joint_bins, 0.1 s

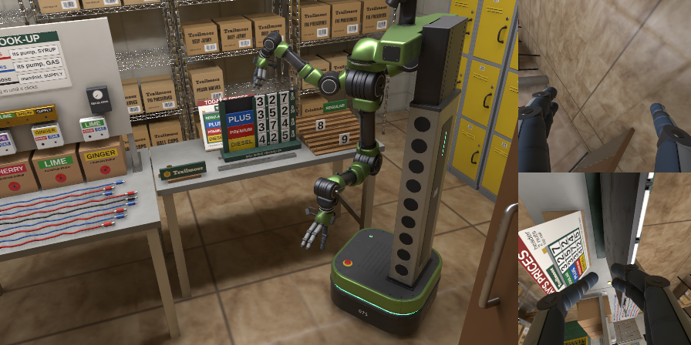R joints -22 63 68 -16 -97 -123, 751 62 1087, 10 38 -92, -83 54 13, 18, tips 0 -18 146, 12 17 147, -12 17 146. L joints 90 -17 121 0 -107 -1, 86 562 693, 1 59 -81, -2 -81 -59, 126, tips 0 75 145, 12 -74 147, -12 -74 147. Torso joints 501. Base. Camera -593 1667 1760, 56 -66 -49, -78 -62 -6

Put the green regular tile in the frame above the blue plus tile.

136 120 141 135 123 121 36 128 128 128 128 128 128 128 128 128 128 128 128 128 128 128 255 128 128 128 128 128 128 128 128 128 128 128 128 128
